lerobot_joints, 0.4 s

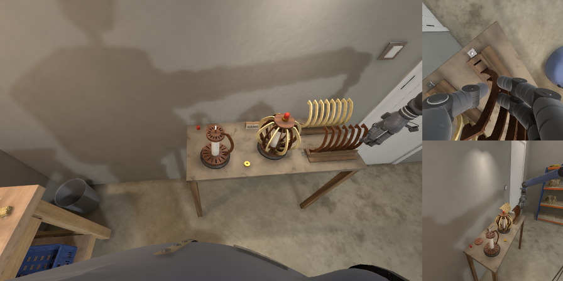R joints 98 64 -122 73 -62 20 -51, 769 -692 168, 4 18 -98, -89 46 5, 12, tips 0 -18 177, 15 16 178, -15 16 178. Torso joints 861. Base. Head 8 53. Camera 130 0 868, 60 9 -80, 14 -99 -1
{"j1.pos": 97.9, "j2.pos": 64.0, "j3.pos": -122.0, "j4.pos": 73.5, "j5.pos": -62.1, "j6.pos": 19.6, "j7.pos": -50.6, "grip.pos": 8, "thumb_x.pos": 0.0, "thumb_y.pos": -18.2, "thumb_z.pos": 176.5, "index_x.pos": 15.2, "index_y.pos": 16.2, "index_z.pos": 177.6, "middle_x.pos": -15.2, "middle_y.pos": 16.1, "middle_z.pos": 177.6, "t1.pos": 860.8, "forward.pos": 0.0, "left.pos": 0.0, "turn_left.pos": 0.0, "pan.pos": 7.8, "tilt.pos": 52.8}

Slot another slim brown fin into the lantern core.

{"j1.pos": 97.9, "j2.pos": 64.0, "j3.pos": -122.0, "j4.pos": 73.5, "j5.pos": -62.1, "j6.pos": 19.6, "j7.pos": -50.6, "grip.pos": 0, "thumb_x.pos": 0.0, "thumb_y.pos": -10.3, "thumb_z.pos": 176.6, "index_x.pos": 15.2, "index_y.pos": 10.3, "index_z.pos": 177.7, "middle_x.pos": -15.2, "middle_y.pos": 10.1, "middle_z.pos": 177.7, "t1.pos": 860.9, "forward.pos": 0.0, "left.pos": 0.0, "turn_left.pos": 0.0, "pan.pos": 7.9, "tilt.pos": 52.8}
